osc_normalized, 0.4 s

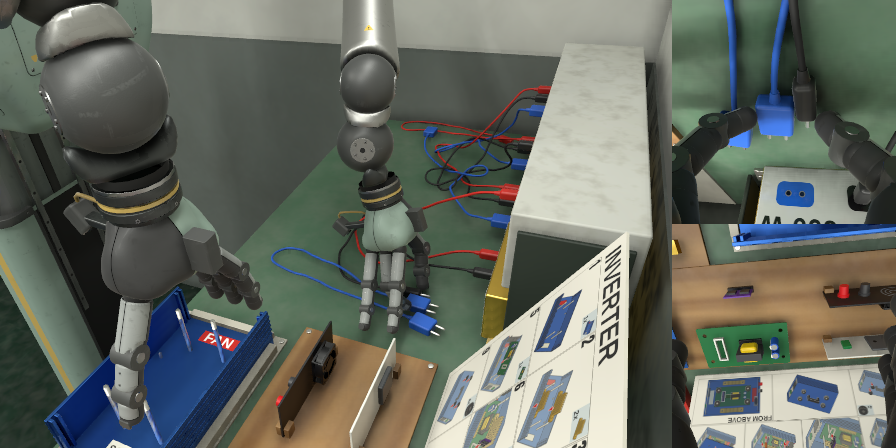R 474 -282 215, 0 0 -100, 0 100 0, 126, tips 0 -75 145, 23 74 147, 0 74 147, -23 74 147. L 577 54 24, 33 -12 -94, 15 99 -7, 38, tips 0 30 145, 23 -99 132, 0 -25 146, -23 -98 133. Base. Camera 759 -521 567, -38 73 -57, 91 42 -7

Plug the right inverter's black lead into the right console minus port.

[0.000, 0.000, 0.000, 0.000, 0.000, 0.000, -1.00, 0.000, 0.000, 0.000, 0.000, 0.000, 0.000, 0.000, 0.000, 0.000, 0.000, 0.000, 0.000, -0.002, -0.024, -0.021, 0.000, 0.000, 0.000, 0.69, 0.000, -0.024, -0.006, 0.000, 0.025, 0.020, 0.000, 0.037, -0.008, 0.000, 0.031, 0.028, 0.000, 0.000, 0.000]
